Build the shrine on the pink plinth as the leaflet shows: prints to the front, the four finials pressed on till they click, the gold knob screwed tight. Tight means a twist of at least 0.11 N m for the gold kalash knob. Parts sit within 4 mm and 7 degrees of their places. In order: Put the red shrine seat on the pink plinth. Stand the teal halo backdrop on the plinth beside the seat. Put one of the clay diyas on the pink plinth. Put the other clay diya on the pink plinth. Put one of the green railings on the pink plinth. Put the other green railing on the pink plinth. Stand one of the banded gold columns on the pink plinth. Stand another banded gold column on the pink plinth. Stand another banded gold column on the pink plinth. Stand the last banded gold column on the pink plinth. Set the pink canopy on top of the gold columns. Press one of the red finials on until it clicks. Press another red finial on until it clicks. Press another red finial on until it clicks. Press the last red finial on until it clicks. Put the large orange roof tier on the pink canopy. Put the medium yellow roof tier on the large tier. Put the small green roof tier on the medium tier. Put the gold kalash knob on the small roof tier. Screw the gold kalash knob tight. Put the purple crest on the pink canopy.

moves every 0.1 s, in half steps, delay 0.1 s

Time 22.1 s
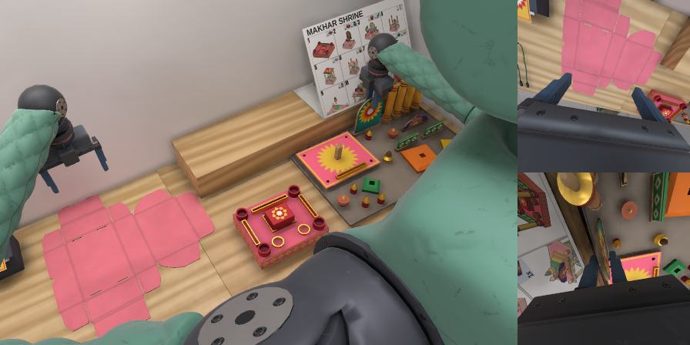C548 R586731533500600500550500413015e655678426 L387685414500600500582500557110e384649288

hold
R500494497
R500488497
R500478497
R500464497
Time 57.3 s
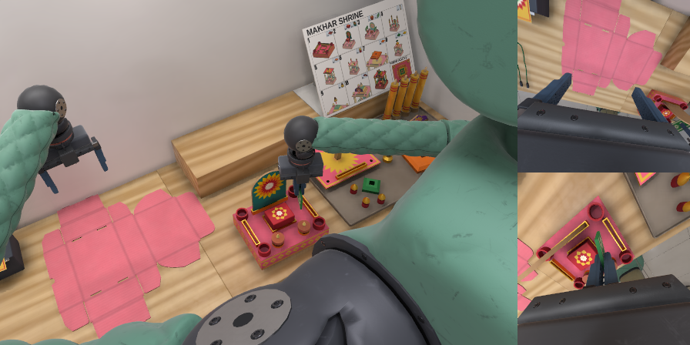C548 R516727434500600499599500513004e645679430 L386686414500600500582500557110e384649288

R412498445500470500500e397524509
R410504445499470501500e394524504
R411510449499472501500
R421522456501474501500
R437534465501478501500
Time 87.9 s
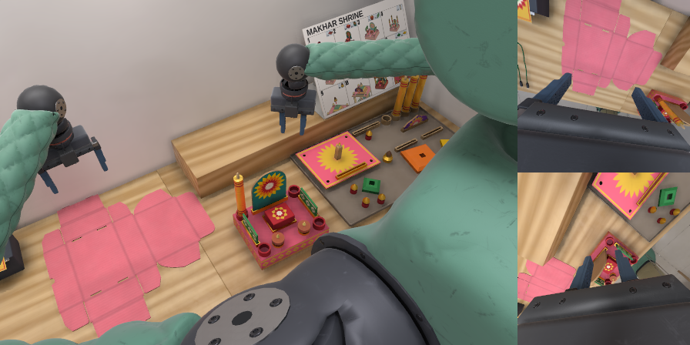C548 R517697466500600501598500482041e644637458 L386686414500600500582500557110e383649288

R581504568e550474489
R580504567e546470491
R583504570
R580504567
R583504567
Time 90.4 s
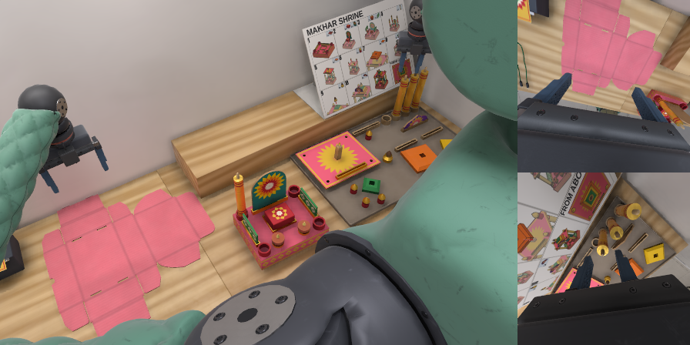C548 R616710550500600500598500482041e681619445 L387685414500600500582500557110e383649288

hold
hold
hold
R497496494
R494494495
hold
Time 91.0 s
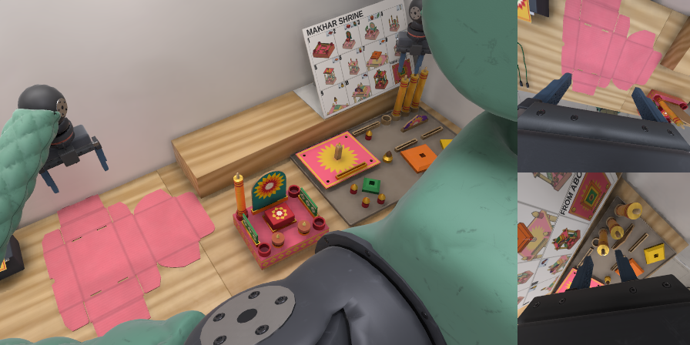C548 R616710550500600500598500482041e681619445 L387685414500600500582500557110e383649288

hold
hold
R500506497499498499500
R500520497
R500538497e468524514
R503552497e467524516
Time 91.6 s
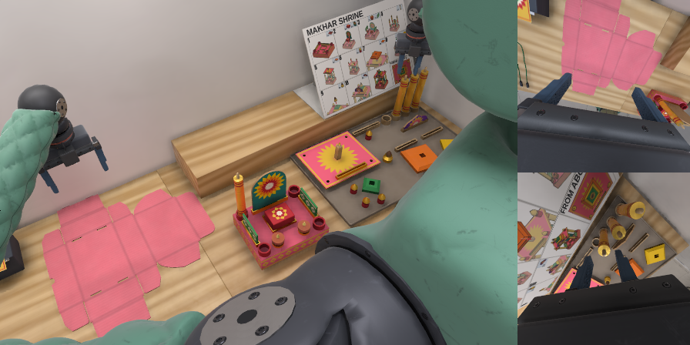C548 R615713550500600499598500483041e679621446 L387685414500600500582500557110e383649288

R500550497e467530513
R500542497
R501526496
R501514496
hold
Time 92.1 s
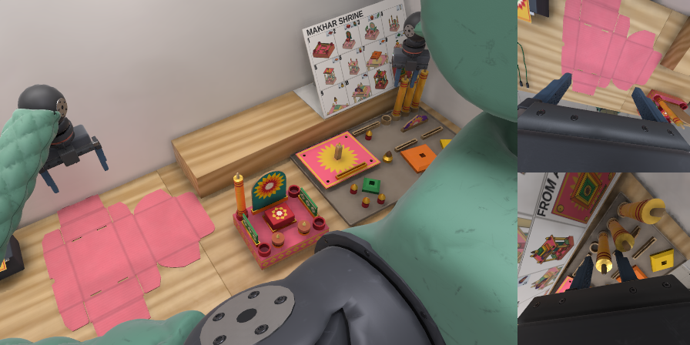C548 R616725550500600499598499483041e676625447 L387685414500600500582500557110e383649288

hold
R500496497501500501460
hold
R500496497
hold
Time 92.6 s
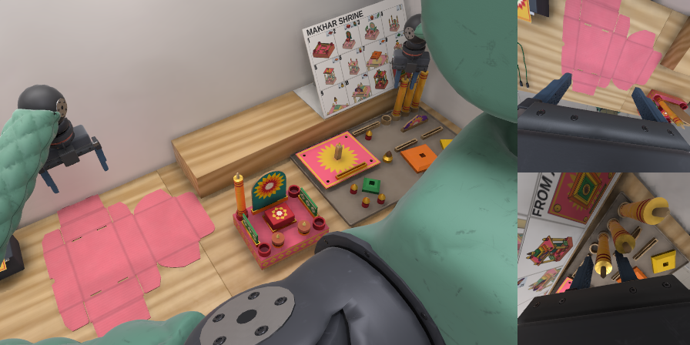C548 R616726550500600500598500483028e676625447 L387685414500600500582500557110e383649288

hold
hold
R500494497
R500486497
R500474497
R500456497
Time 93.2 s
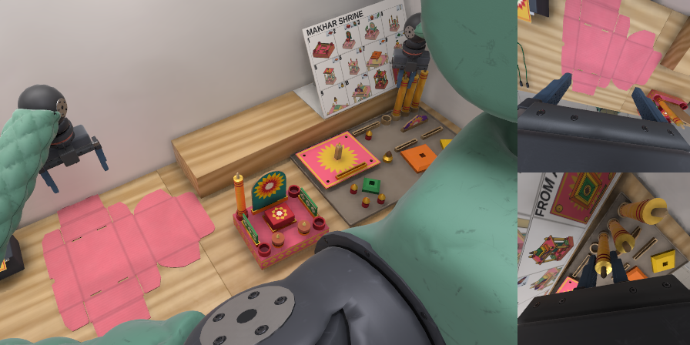C548 R616724550500600500598500483024e677624446 L387685414500600500582500557110e383649288

R495440493
R483430477
R468430458
R452442437
R437462421
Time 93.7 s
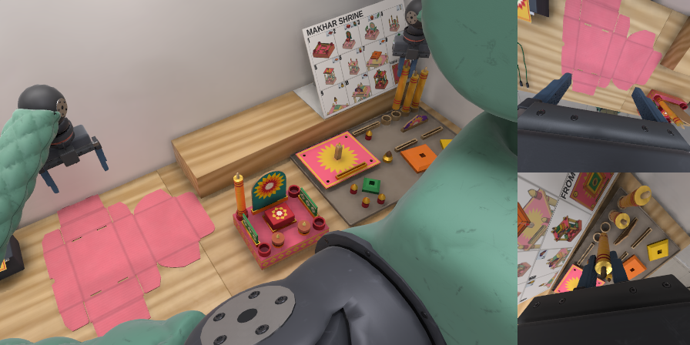C548 R611709544500600500598500483024e682618445 L387685414500600500582500557110e383649288

R432480414e499498501
R431488413e493500505
R432488414
R432490411
R432488411
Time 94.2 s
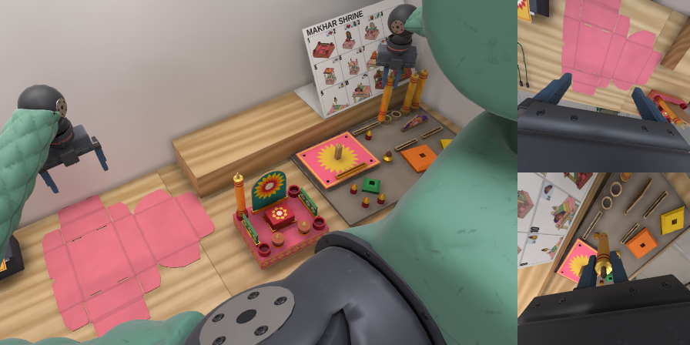C548 R591704520500600500598500483024e687615442 L387686414500600500582500557110e384649288

R429488411
R429488411
R431488413
R432488414e471520517
R431488413e464520522
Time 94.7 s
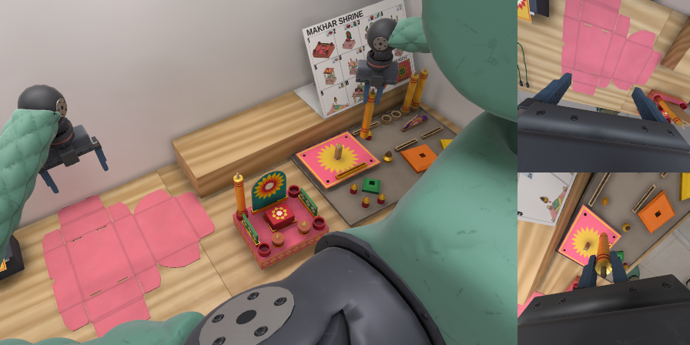C548 R572702496500600500598500483024e684618443 L387685414500600500582500557110e384649288

R432486414
R432488414
R434488415
R433488413
R432488411
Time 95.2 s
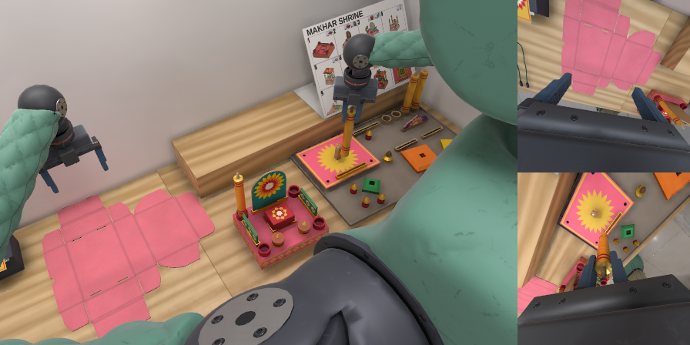C548 R555700476500600500598500483024e678622446 L387685414500600500582500557110e383649288

R429488411e436538526
R431488413e433536526
R431488413e429540525
R431488413e423544522
R431488413e419544521
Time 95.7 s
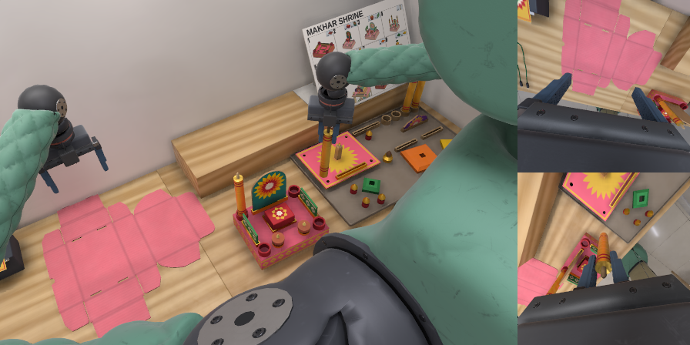C548 R536697453500600500598500483024e664631452 L387686414500600500582500557110e383649288

R434488415e415542520
R432488411
R433490413
R433492413
R431496413
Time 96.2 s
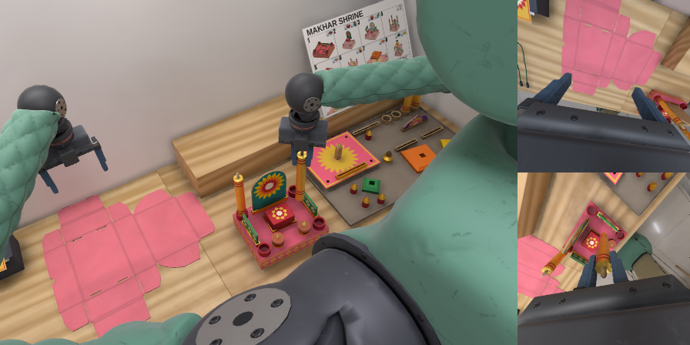C548 R518695430500600500598500483024e643643456 L386686414500600500582500557110e384649288

R431500413e394542504
R435506417e398538499
R436516415e399542492
R447532428
R459542444
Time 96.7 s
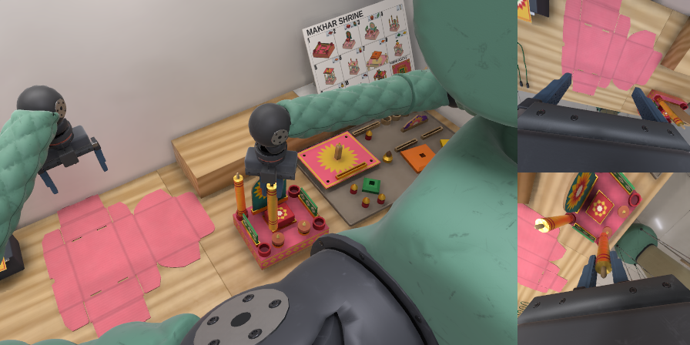C548 R497699406500600500598500483024e613657455 L386686414500600500582500557110e383649288

R477540466
R492530485
R501516496
hold
hold
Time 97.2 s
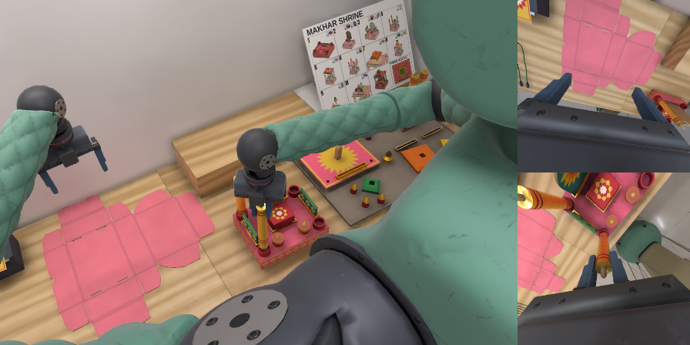C548 R494706401500600500598500483024e609662452 L386685414500600500582500557110e384649288

hold
hold
hold
R506498500
R507498501
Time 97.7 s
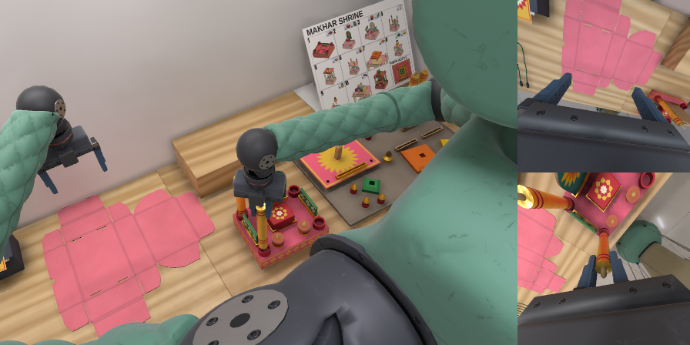C548 R494706401500600500598500483024e609662452 L386686414500600500582500557110e383649288

R507498501
hold
hold
hold
R500506500
R500516500500502500500
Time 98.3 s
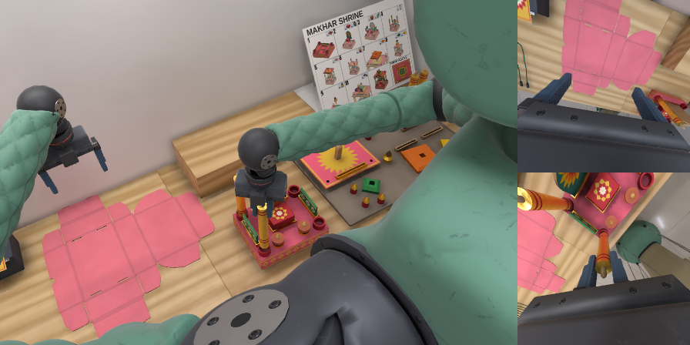C548 R494706402500600500598500483024e609662452 L386686414500600500582500557110e383649288

R503520500
R503518500
R503520500
R503520500
R504520498
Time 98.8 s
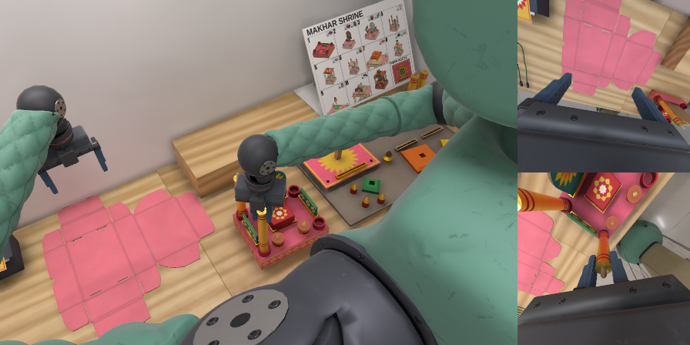C548 R494711402500600500598500482024e610664451 L386686414500600500582500557110e383649288

R504514498
R503508500
hold
hold
R503500500500500500514
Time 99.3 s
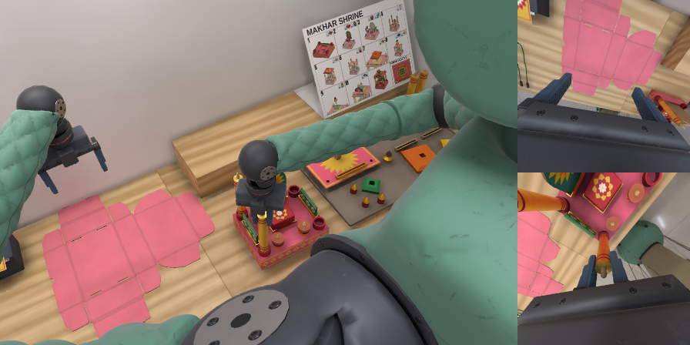C548 R494715402500600500598500482024e611665450 L386686414500600500582500557110e383649288

R503500500500500500513
hold
hold
hold
R503490497
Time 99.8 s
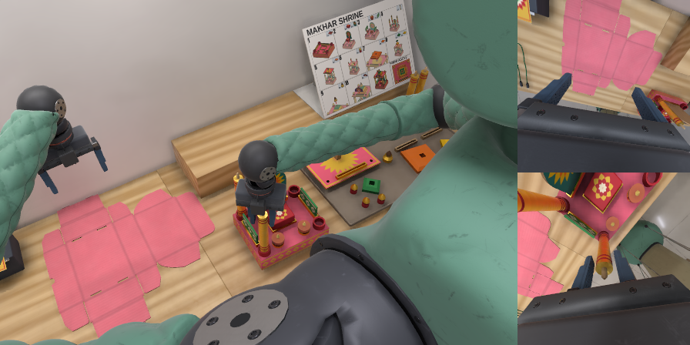C548 R494715402500600500598500482037e611665450 L386686414500600500582500557110e383649288

R503482497e490488508
R503468500
R503456500
R504448498
R506442503
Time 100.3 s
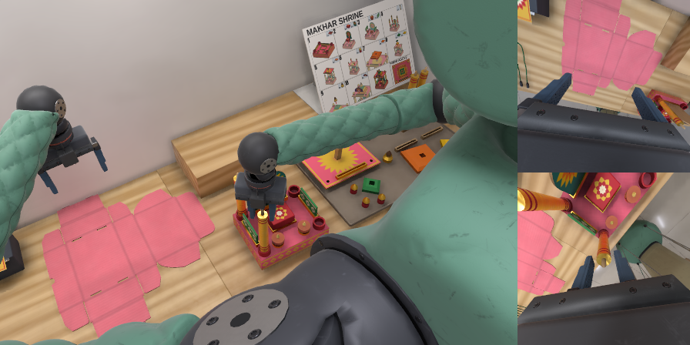C548 R494706402500600500598500482037e609662452 L386686414500600500582500557110e384649288

R519436520
R539438543500500500504
R558458564e569452522
R572482579e590450517
R576496585
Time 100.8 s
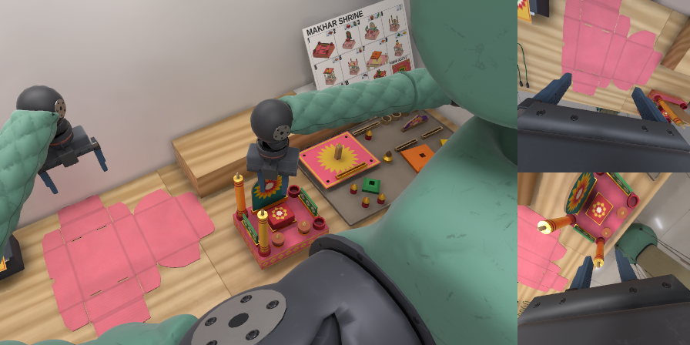C548 R505694415500600500598500482041e624651457 L386686414500600500582500557110e384649288

R575502584
R575506584
R573504583
R575504584e580452492
R572504584
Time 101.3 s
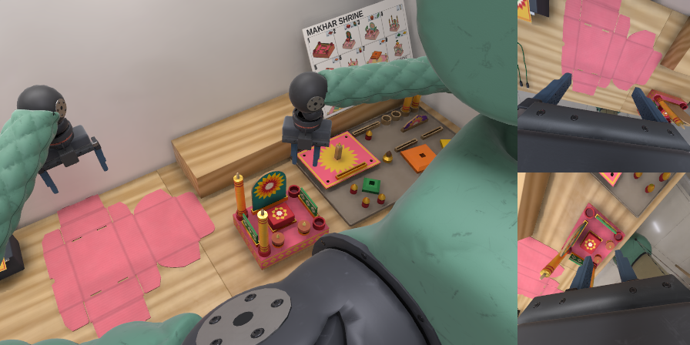C548 R525696438500600499598500482041e651639455 L386685414500600500582500557110e383649288

R574504586
R573504583
R573504583
R573504583
R572504584e546466485
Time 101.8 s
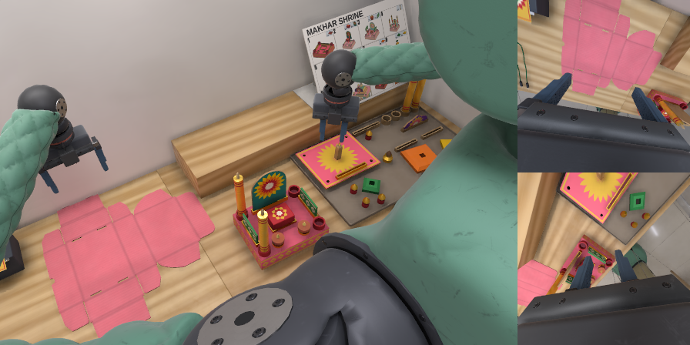C548 R545698462500600499598500482041e671628449 L387685414500600500582500557110e383649288

R572504581e538464488
R572502581
R573502583
R570504580
R572504581
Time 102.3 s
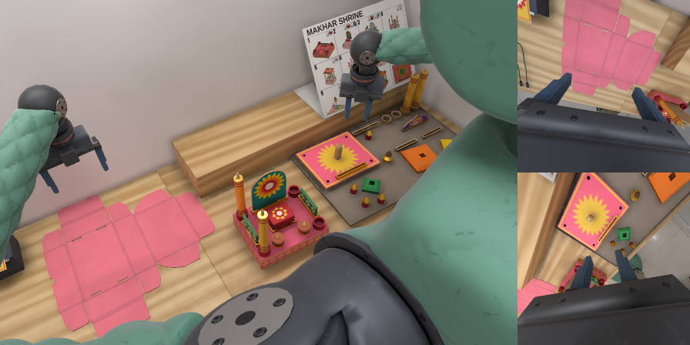C548 R565700485500600499598500482041e683619444 L387685414500600500582500557110e384649288

R572502581
R569502582
R571502583
R571502583
R572502581e495494506
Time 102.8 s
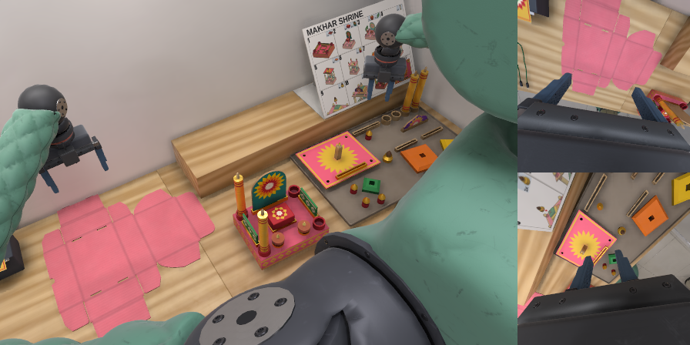C548 R585701508500600499598500482041e688614441 L387685414500600500582500557110e384649288

R573502583
R572502581
R570504580
R572502581
R573502583
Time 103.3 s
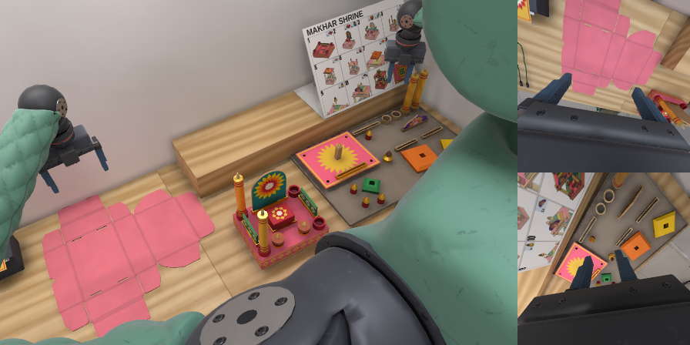C548 R605703532500600499598500482041e688613441 L387685414500600500582500557110e383649288

R570502580
R570504580
R566510576
R557514565e453526528
R536518541e457520526
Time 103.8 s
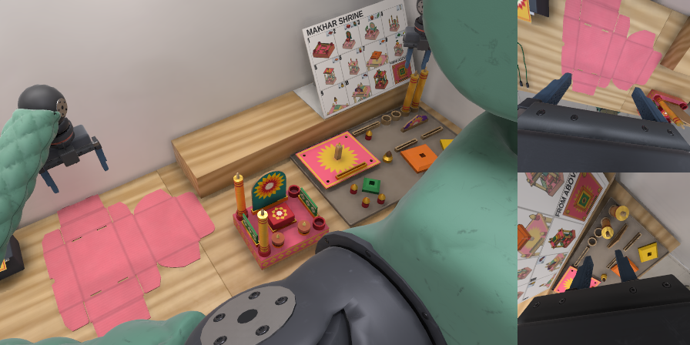C548 R623707553500600499598500482041e683617445 L387685414500600500582500557110e383649288

R517516520
R506508505
R500500497
hold
hold
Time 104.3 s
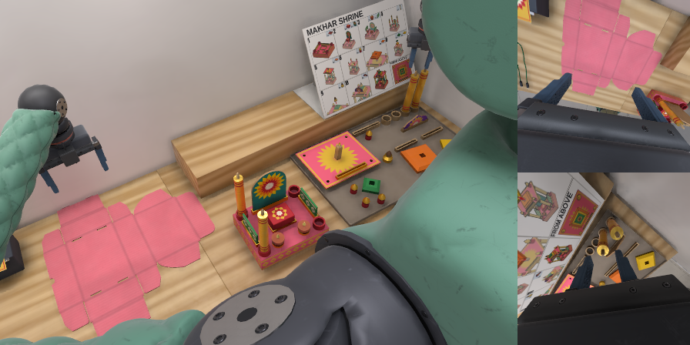C548 R626709556500600499598500482041e681618446 L387685414500600500582500557110e383649288

hold
hold
R497496497
R496494496
hold
R498494496
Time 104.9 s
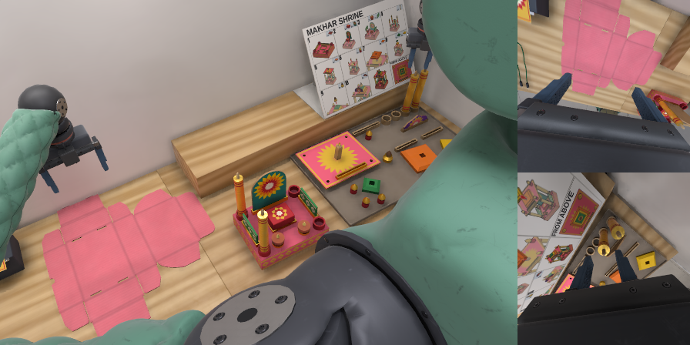C548 R625709556500600500598500482041e681618446 L387685414500600500582500557110e383649288

hold
hold
R500506494
R500520494501500499500
R500538497
R500552497
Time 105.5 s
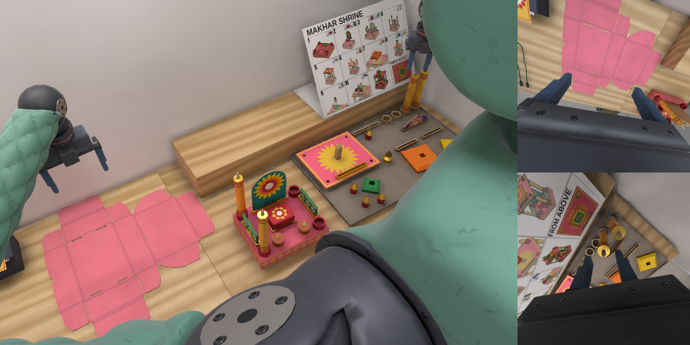C548 R625714556500600500598500482041e679620446 L387685414500600500582500557110e383649288

R501554496
R500544497
R500528497
R501512496
R501502496
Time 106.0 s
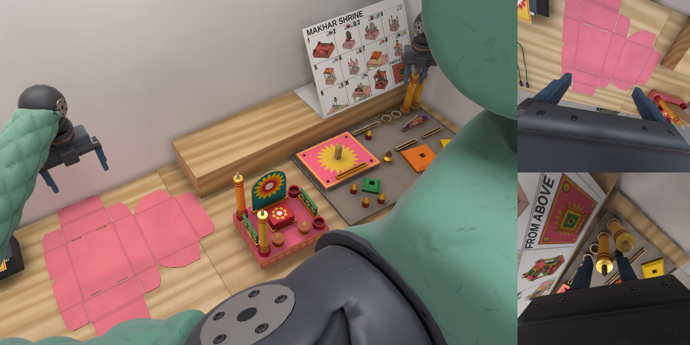C548 R625726556501600500598499482041e676625447 L387685414500600500582500557110e383649288

hold
R500496497500500500460
hold
hold
hold
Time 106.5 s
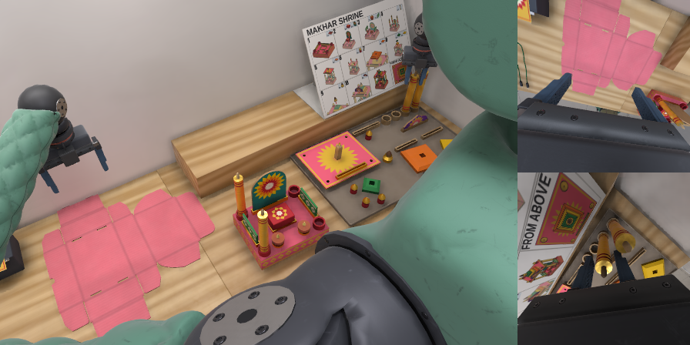C548 R625726556500600500598500482026e676625447 L387685414500600500582500557110e383649288

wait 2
R500494497
R500486497
R500474497
R500456497
R497440492
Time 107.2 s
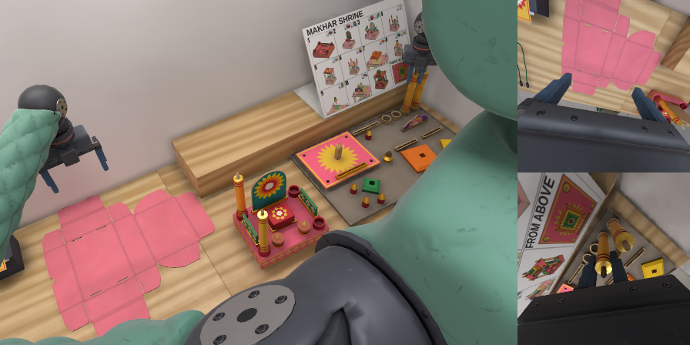C548 R625723556501600500598499482024e677624446 L387685414500600500582500557110e383649288

R485430475
R465430455
R449446435e515478495
R437468421e510488495
R428484413e506494497
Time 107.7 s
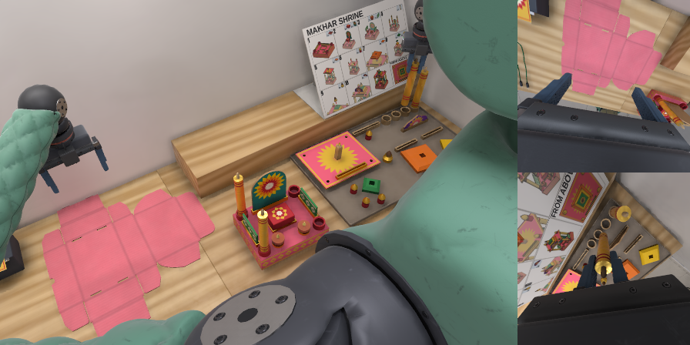C548 R617708545501600501598499482024e686615442 L387685414500600500582500557110e383649288

R428492413e500500500
R426494414e496508502
R425492416
R425494416
R425494416
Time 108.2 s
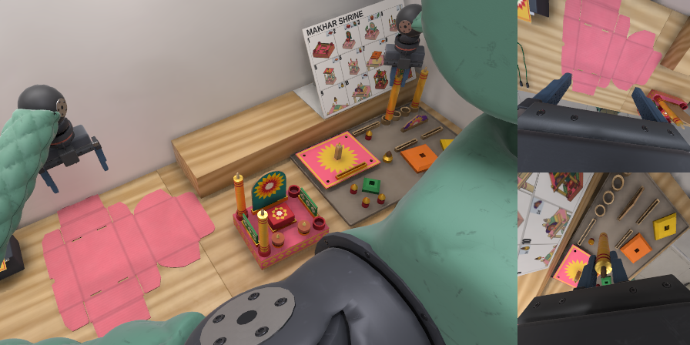C548 R597706523501600500598499482024e688614441 L387685414500600500582500557110e383649288

R424492415
R424490420
R420492419
R420494419e461526522
R423494422
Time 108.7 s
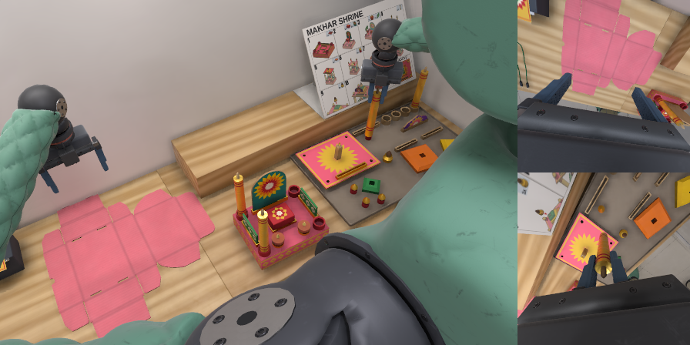C548 R578705503501600500598499482024e685618442 L387685414500600500582500557110e383649288

R417492422
R417492422
R417492425
R417492425e438538527
R416492426e431538529
